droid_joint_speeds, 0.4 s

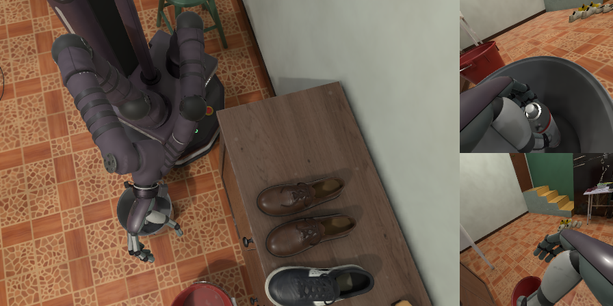R joints 41 -23 13 101 126 -46 -65, 448 -551 850, 72 -26 -64, -34 -94 -1, 80, tips 15 -5 140, 21 90 141, 4 89 141, -12 90 136, -27 93 120. L joints -53 99 19 78 -142 23 137, 189 -497 193, -23 -13 -97, -57 82 2, 49, tips 15 -12 140, 20 -75 141, 4 -77 140, -12 -69 135, -27 -73 120. Torso joints 64. Camera 578 -509 1793, -10 27 -96, 87 48 4

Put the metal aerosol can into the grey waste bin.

[-0.01, 0.00, 0.00, 0.00, -0.01, 0.00, 0.01, 0.30, 0.000, 0.000, 0.000, 0.000, 0.000, 0.000, 0.000, 0.000, 0.000, 0.000, 0.000, 0.000, 0.000, 0.000, 0.000, 0.01, 0.13, 0.00, -0.13, -0.06, -0.02, 0.01, 0.70, -0.003, 0.000, 0.000, 0.001, 0.000, -0.002, 0.000, 0.000, 0.000, 0.000, 0.000, 0.000, 0.000, 0.000, 0.000, 0.001]
